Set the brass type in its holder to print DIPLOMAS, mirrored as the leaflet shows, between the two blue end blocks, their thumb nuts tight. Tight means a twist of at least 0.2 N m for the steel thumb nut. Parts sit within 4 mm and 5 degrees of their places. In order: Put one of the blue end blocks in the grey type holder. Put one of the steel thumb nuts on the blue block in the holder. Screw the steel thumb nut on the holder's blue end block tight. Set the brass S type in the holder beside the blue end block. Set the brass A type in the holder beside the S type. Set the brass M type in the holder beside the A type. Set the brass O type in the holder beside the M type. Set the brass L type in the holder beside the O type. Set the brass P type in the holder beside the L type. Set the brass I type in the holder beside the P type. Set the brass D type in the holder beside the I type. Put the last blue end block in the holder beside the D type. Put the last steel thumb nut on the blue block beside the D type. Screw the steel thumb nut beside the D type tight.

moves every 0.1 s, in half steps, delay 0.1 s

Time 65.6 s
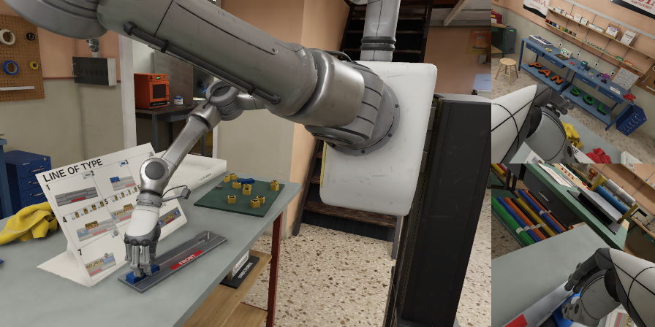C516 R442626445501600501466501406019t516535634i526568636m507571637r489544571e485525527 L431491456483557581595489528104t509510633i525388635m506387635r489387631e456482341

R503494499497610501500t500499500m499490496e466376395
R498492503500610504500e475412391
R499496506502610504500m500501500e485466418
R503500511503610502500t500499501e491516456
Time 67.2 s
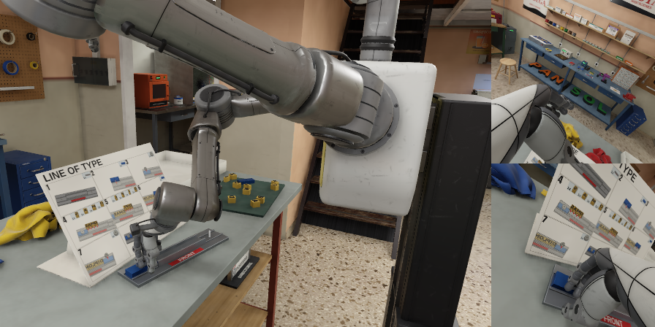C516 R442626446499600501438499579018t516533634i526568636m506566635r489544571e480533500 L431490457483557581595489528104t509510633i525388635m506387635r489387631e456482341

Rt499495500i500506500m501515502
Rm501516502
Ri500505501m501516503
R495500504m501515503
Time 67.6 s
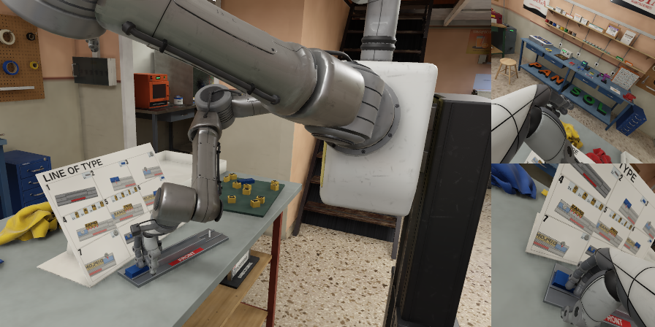C516 R443626445500600501438499579027t515528634i526572635m506571634r489544571e480533499 L431490456483557581595489528104t509510633i525388635m506387635r489387631e456482341

Ri499504500m501515503
hold
Rm502513503
Rm502513503
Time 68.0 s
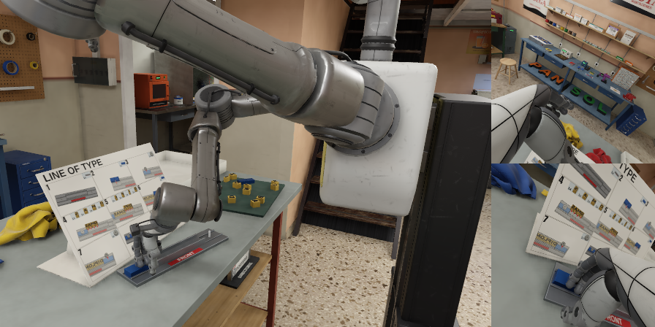C516 R443626445500600501438499579030t515528634i525574635m506574635r489544571e480533499 L431490456483557581595489528104t509510633i525388635m506387635r489387631e456482341

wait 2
R497496505m502512503
R495490504
R495478504m502511503
R496470502i501502501e496476502
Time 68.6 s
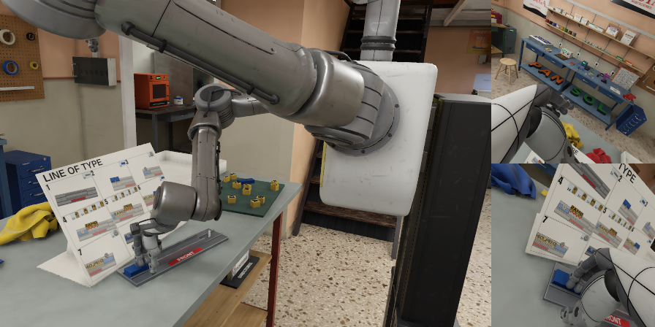C516 R443625445500600501438500579032t515528634i525575635m507577636r489544571e480532500 L431491456483557581595489528104t509510633i525388635m506387635r489387631e456482341

R499470502i501499500m501506502
R503476499m499495499
Ri500498500m498490498
Rm499491497
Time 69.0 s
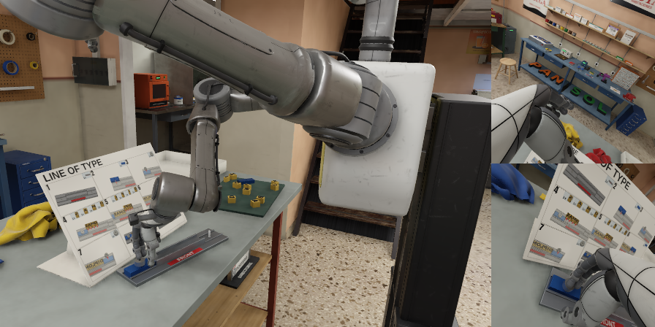C516 R442619446500600500438500579034t515528634i526575635m508581637r489544571e480527501 L431491457483557581595489528104t509510633i525388635m506387635r489387631e456482341

R502498501
Rm500498499
hold
hold
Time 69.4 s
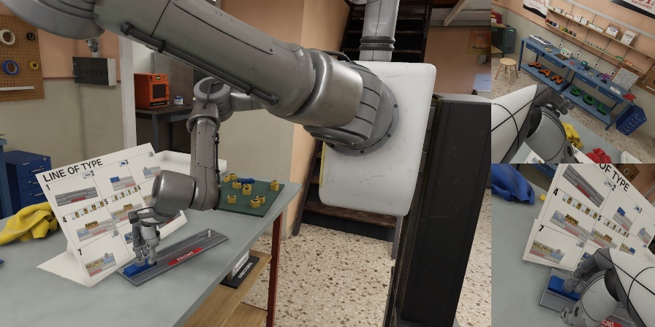C516 R442619446500600500438500578030t515528634i526574636m507574635r489544571e480527501 L431491456483557581595489528104t509510633i525388635m506387635r489387631e456482341

R503498502
R505498503
hold
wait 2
R503498502500488500500t500498500i500501500m500501500
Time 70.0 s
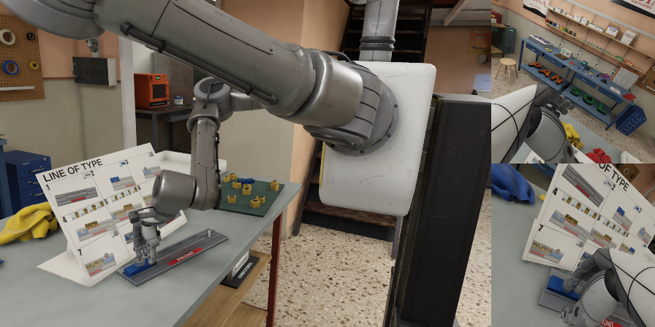C516 R442619446500600500438500578030t515528634i526574636m507574635r489544571e480527501 L431491456483557581595489528104t509510633i525388635m506387635r489387631e456482341

R502498504500474500500
R500498504500460500500t500499500
R499498506500448500500i500501500e502476533
R499498506498440499500
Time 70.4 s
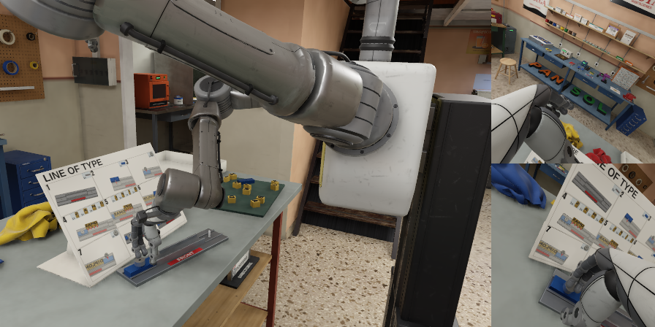C516 R442619446500600501422500563032t515526634i526575636m507575635r489544571e480524506 L431491456483557581595489528104t509510633i525388635m506387635r489387631e456482341

R499498506498440499500
R499498506499440502500e507480543
R501498505499440502500
R500498504498438499500
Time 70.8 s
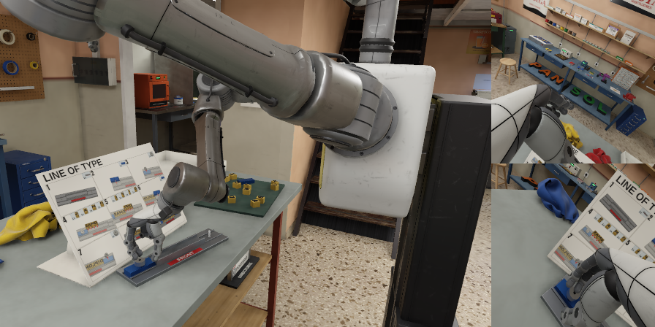C516 R441619447499600501403499524033t515526634i526575636m507575635r489544571e481519515 L431491457483557581595489528104t509510633i525388635m506387635r489387631e456482341

R499496506498440499500e512480544
R498498508498440499500
R499496506498440499500
R499498506498440499500e513492537
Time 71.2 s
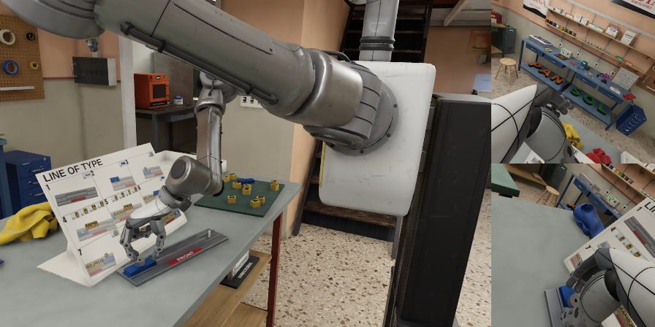C516 R440619448500600501402500480033t515526634i526575636m507575635r489544571e483515523 L431491456483557581595489528104t509510633i525388635m506387635r489387631e456482341

R498498508497440501500
R499498506497440501500
R499498506498440499500
R497496505498438499500
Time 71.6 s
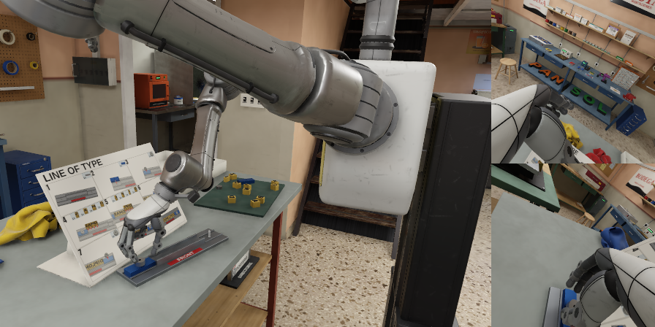C516 R440619449500600501420500440033t515526634i526575636m507575635r489544571e485513529 L431491457483557581595489528104t509510633i525388635m506387635r489387631e456481341

R497496505498438499500
R499498506498440499500
R499498506498440499500
R497498505498440499500
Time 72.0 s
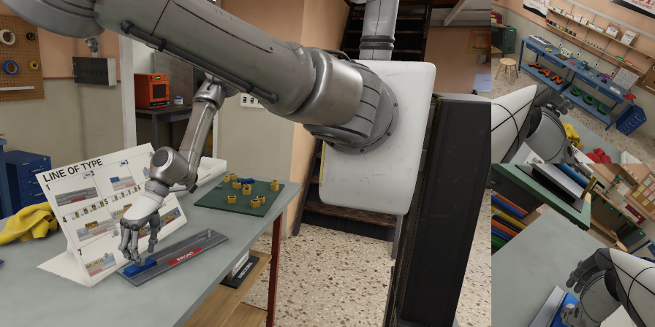C516 R439619450500600501453500412033t515526634i526575636m507575635r489544571e485512528 L431491456483557581595489528104t509510633i525388635m506387635r489387631e456481341

R497498505498440499500e491510476
R497496505498440499500
R499498506501440498500
R497496505501440498500
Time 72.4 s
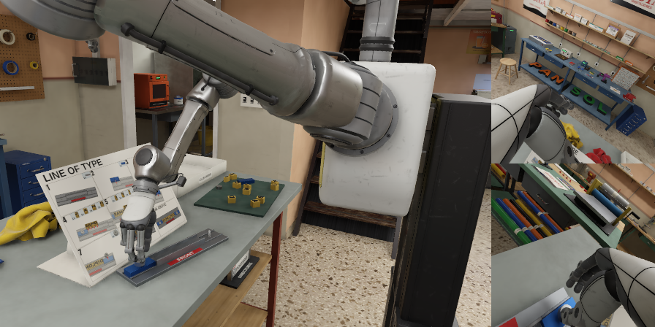C516 R438619451499600500496500400033t515526634i526575636m507575635r489544571e483513522 L431491456483557581595489528104t509510633i525388635m506387635r489387631e456482341

R498498503500440500500
R498498503500440500500
R500498504501440498500e493552457
R498496503501440498500e496566459
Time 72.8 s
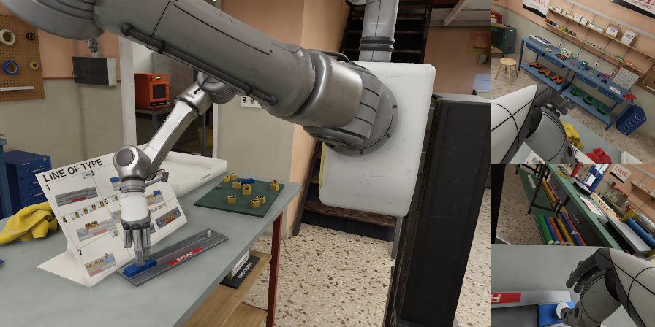C516 R437619451499600500539500408033t515526634i526575636m507575635r489544571e481519513 L431491456483557581595489528104t509510633i525388635m506387635r489387631e456482341

R499498506501440498500e497572452
R500498504501440498500e499570442
R500500504501442498500
R500500504500442500500
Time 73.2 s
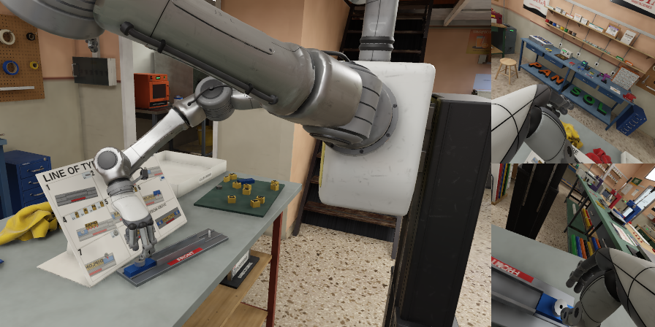C516 R436619452500600499574499433033t515526634i526575636m507575635r489544571e480531503 L431491457483557581595489528104t509510633i525388635m506387635r489387631e456482341

R501498503502440501500
R501496503502440501500
R501496503503442499500
R502498504503452499500
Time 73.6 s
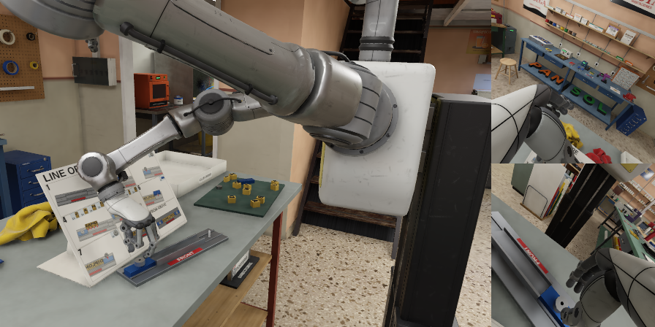C516 R435619453500600499596500471033t515526634i526575636m507575635r489544571e482539488 L431491456483557581595489528104t509510633i525388635m506387635r489387631e456482341

R506498501502466501500
R509496501502482501500
R509496501
R508496502502498501500
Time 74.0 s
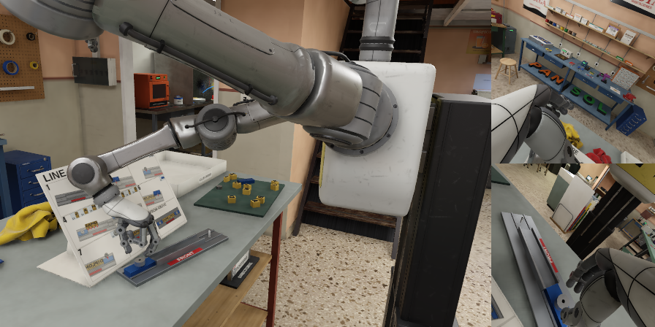C516 R435619453501600500600499491033t515526634i526575636m507575635r489544571e484545480 L431491456483557581595489528104t509510633i525388635m506387635r489387631e456482341

Re500498500
Re497492505
R510496503e500498504
Re502504501
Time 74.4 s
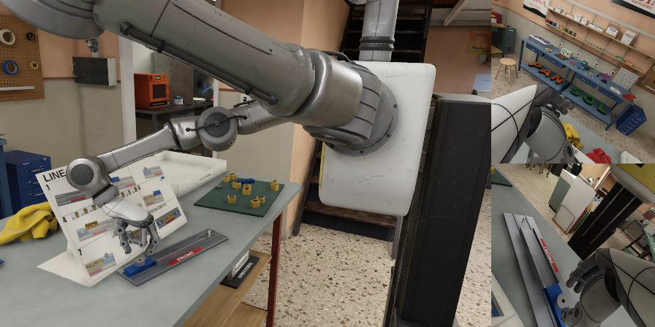C516 R434619453500600500600500492033t515526634i526575636m507575635r489544571e484544480 L431491456483557581595489528104t509510633i525388635m506387635r489387631e456482341

Re503506499
hold
hold
hold
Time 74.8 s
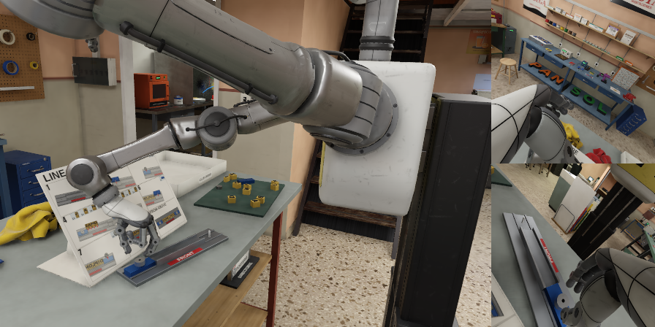C516 R434619453500600500600500492033t515526634i526575636m507575635r489544571e484544480 L431491456483557581595489528104t509510633i525388635m506387635r489387631e456481341

hold
R511500504e500502504
R514504504e500502507
R514510504
R511516504
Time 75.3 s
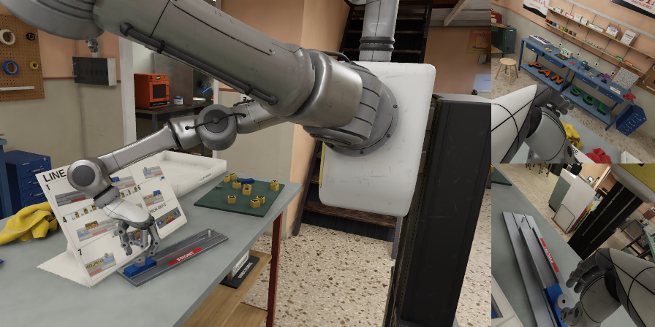C516 R435621453500600500600500492033t515526634i526575636m507575635r489544571e484545481 L431491456483557581595489528104t509510633i525388635m506387635r489387631e456482341

R512514503e512532491
R513508501e506516501
R510502503499500502500e500502504
Re501502503
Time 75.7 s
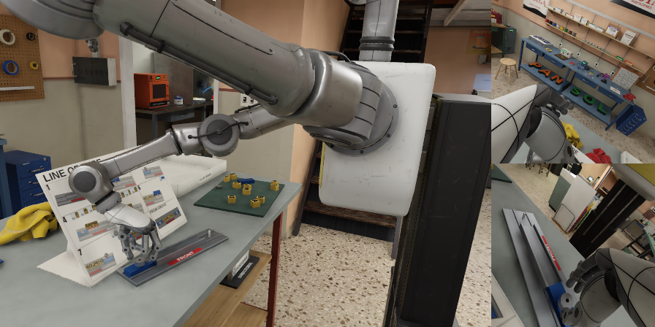C516 R436624453500600500600500492033t515526634i526575636m507575635r489544571e485549479 L431490456483557581595489528104t509510633i525388635m506387635r489387631e456482341

hold
hold
hold
hold
Re498496503
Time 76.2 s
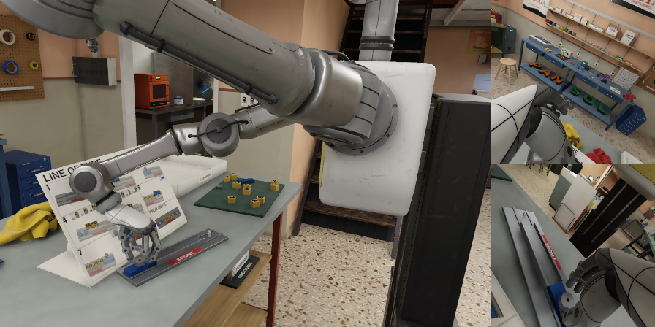C516 R436624453500600500600500492033t515526634i526575636m507575635r489544571e485548480 L431491456483557581595489528104t509510633i525388635m506387635r489387631e456482341

R510498503500502500500e496490507
R510498503e500500504
Re505514499
hold
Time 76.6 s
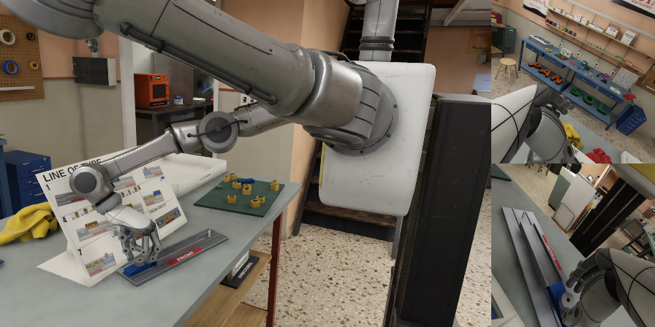C516 R436624453500600500600500491033t515526634i526575636m507575635r489544571e485548480 L431491456483557581595489528104t509510633i525388635m506387635r489387631e456482341

hold
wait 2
R510498503
R511500502
hold
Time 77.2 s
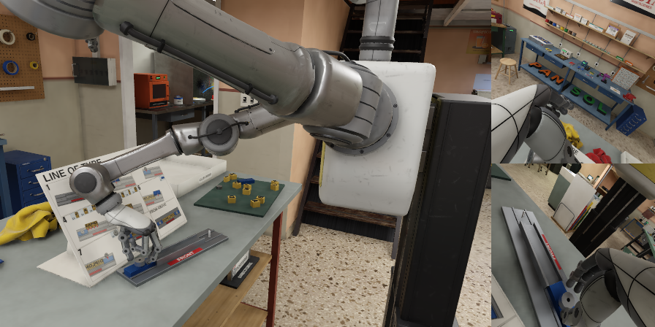C516 R436625453500600500600500491033t515526634i526575636m507575635r489544571e485549480 L431491456483557581595489528104t509510633i525388635m506387635r489387631e456482341

R511498502
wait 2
R510496503
hold
Rt500502500i500497500m500499500
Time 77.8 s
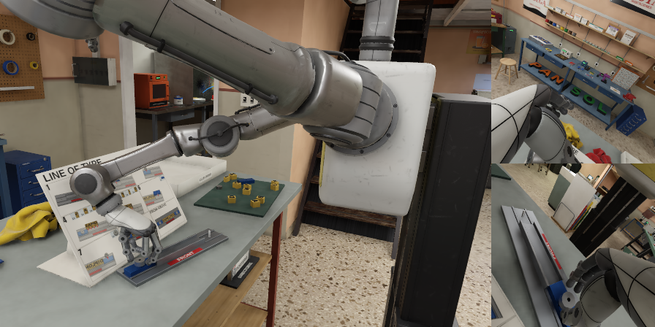C516 R436625453500600500600500491033t515526634i526575636m507575635r489544571e486549480 L431491456483557581595489528104t509510633i525388635m506387635r489387631e456482341

Rt501505500i500494500m500495500
Ri500494499
Rt501504500i500495499m500495500
Rt500501500i500499500m499500500
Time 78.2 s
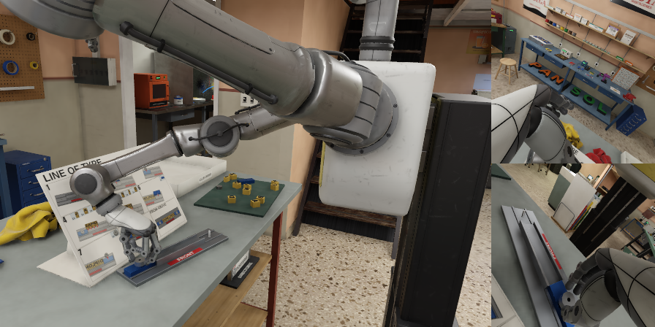C516 R436625453500600500600500491024t515530634i526569635m507570635r489544571e486549480 L431491456483557581595489528104t509510633i525388635m506387635r489387631e456482341

Rt501509498i499496499m500497499r500500499
Rt502520494i498491498m500492497r500500497
Rt503531488i498486495m500487494r500500497
R512496503t502525491i499490496m499492496r500500497
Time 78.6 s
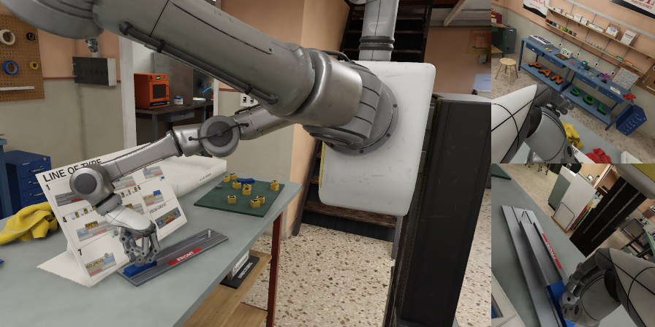C516 R435625453500600500600500491015t516534633i525566635m507565633r489544569e486549480 L431491456483557581595489528104t509510633i525388635m506387635r489387631e456481341

R515498502t501518494i499490497m499494498r500500497e497494505
R516500500t500513496i499495499m500495499r500500497e493486508
R521502496t501515495i499495499m500496499r500500497e494490510
R522502490t500512496i499498499m500498499r500501497e499500506
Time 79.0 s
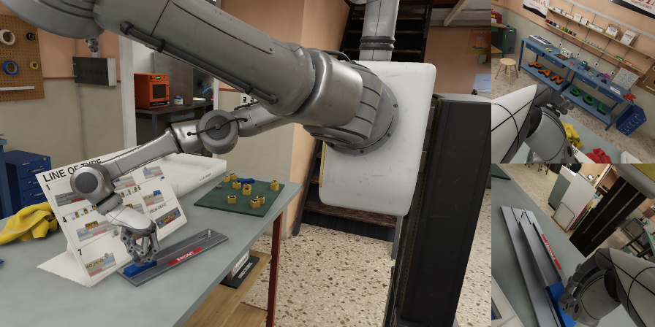C516 R436624453499600500600501491007t517538633i525560633m506562633r489544565e484546481 L431491457483557581595489528104t509510633i525388635m506387635r489387631e456482341

R525502484t500508498i500501501m500501500r500501497e500502504
R526502483t500504499i500502501m500503501r500501497e500500504
R527502481t499501499i501503501m500504501r500501498e500500504
R524502482t499499500i501504501m500504501r500501499
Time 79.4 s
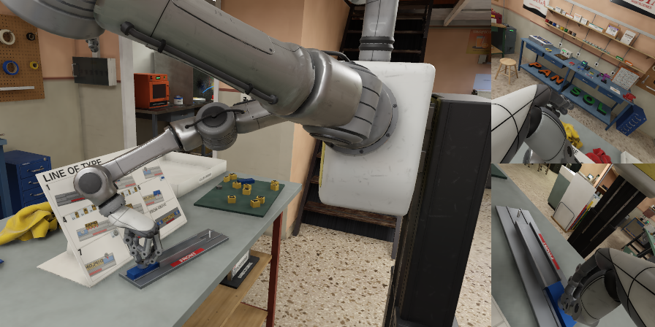C516 R439624450500600500600500491008t517538633i525560633m506565634r489545562e483543484 L431490457483557581595489528104t509510633i525388635m506387635r489387631e456482341

R521502484t499497501i501505502r500501501
R520502486t499501500i500503501r500500502
R518502489t500507498i499498499m500498499r500500501
R514504492t501510497m500497499r500500499
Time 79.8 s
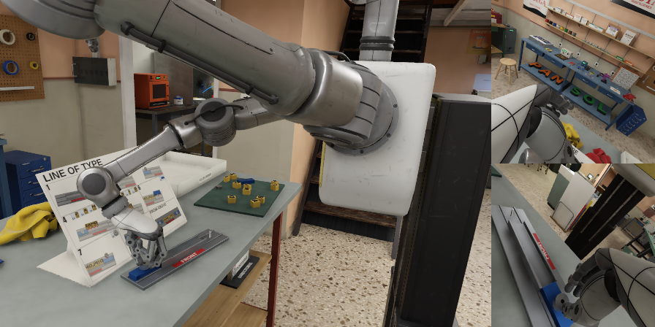C516 R442624447499600500600501491015t516534633i525563634m506567634r489546563e482540485 L431491456483557581595489528104t509510633i525388635m506387635r489387631e456482341

Rt501511497i500497499m500497499
Rt501513496i500497499m500497499r500501498
Rt501513496m500497499
Rt501512497
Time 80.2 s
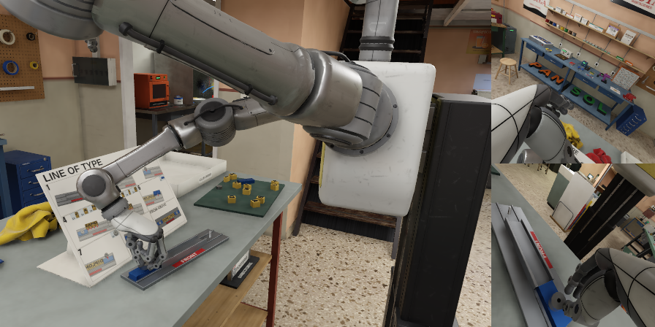C516 R442625446500600500600500491007t517538632i525560633m506563632r489546561e482541485 L431491456483557581595489528104t509510633i525388635m506387635r489387631e456482341

Rt500510497m500499500
Rt499494502i501508503m501505503r500498505
Rt498491503r500497511
Rt498489503i501507502m500505502
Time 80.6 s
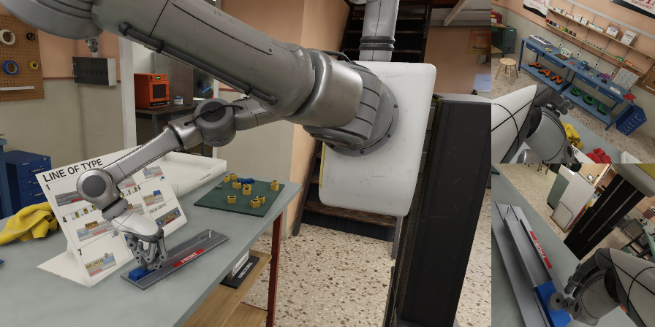C516 R442624446500600499600500491011t517539633i525566635m507566635r489544566e482541485 L431490456483557581595489528104t509510633i525388635m506387635r489387631e456481341

Rt497486502i500506500m500506500
Rt497484501i500506500m500507500
Rt497485501i500505500
Rt498489500
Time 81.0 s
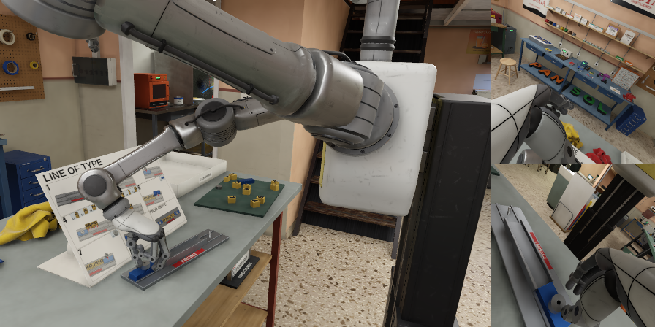C516 R442625446500600500600500491033t514523635i526573635m507573635r489544571e482541485 L431491457483557581595489528104t509510633i525388635m506387635r489387631e456482341

Rt500497500
Rt501505500
Rt501508500
hold
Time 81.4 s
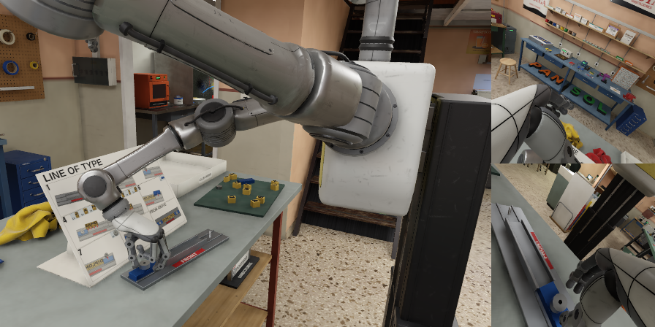C516 R442625446500600500600500491034t514524635i526573635m507574635r489544571e482541485 L431490456483557581595489528104t509510633i525388635m506387635r489387631e456482341

hold
Rt501504499
Rt501504499
R508492502t501505499
R508486502
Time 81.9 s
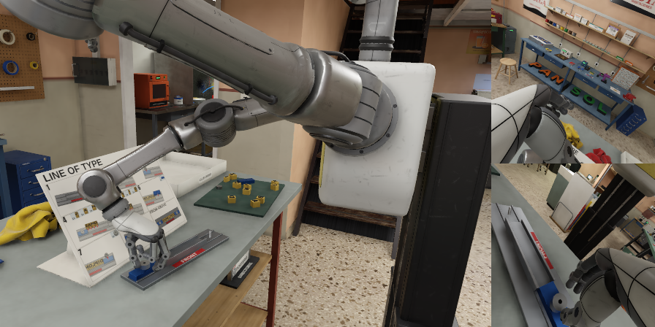C516 R442625446500600500600500491032t514525634i526573635m507574635r489544571e482541485 L431491456483557581595489528104t509510633i525388635m506387635r489387631e456482341

R505478503t501505499
R503474502t500501500
R503474502t500499500
R505480503t500498500
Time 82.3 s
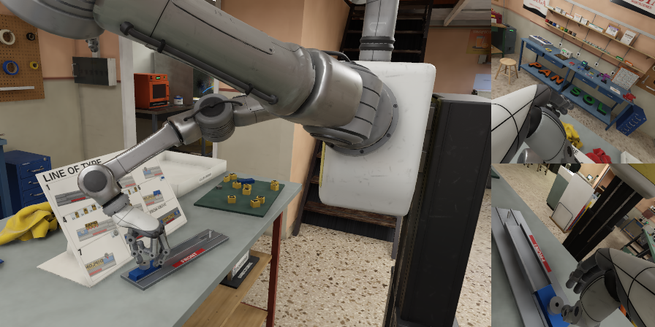C516 R442621446500600500600500491028t515530634i526574635m507574635r489544571e481536488 L431491457483557581595489528104t509510633i525388635m506387635r489387631e456482341

R505488503t500498500
hold
hold
R498498508t500498500i500502500m500501500
